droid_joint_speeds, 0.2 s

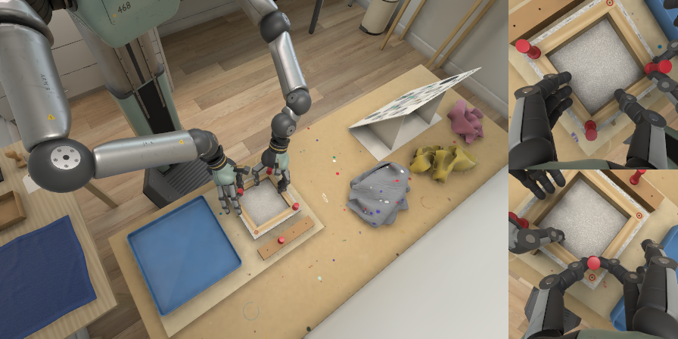R joints 70 30 -111 102 -39 -47 -152, 531 -85 904, 49 9 -87, 42 -90 14, 7, tips 0 -13 144, 23 78 145, 0 12 146, -23 78 145. L joints 43 20 -58 72 -56 -28 143, 588 7 892, 20 -41 -89, -84 -54 6, 65, tips 0 42 145, 23 -41 146, 0 -41 146, -23 -41 146. Torso joints 912. Camera 759 -347 1751, -26 38 -89, 76 65 5

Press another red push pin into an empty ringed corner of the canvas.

[0.00, 0.00, 0.00, 0.00, 0.00, 0.00, 0.00, 1.00, 0.000, 0.000, 0.000, 0.000, 0.000, 0.000, 0.000, 0.000, 0.000, 0.000, 0.000, 0.000, 0.00, 0.00, 0.00, 0.00, 0.00, 0.00, 0.00, 0.48, 0.000, 0.000, 0.000, 0.000, 0.000, 0.000, 0.000, 0.000, 0.000, 0.000, 0.000, 0.000, 0.000]
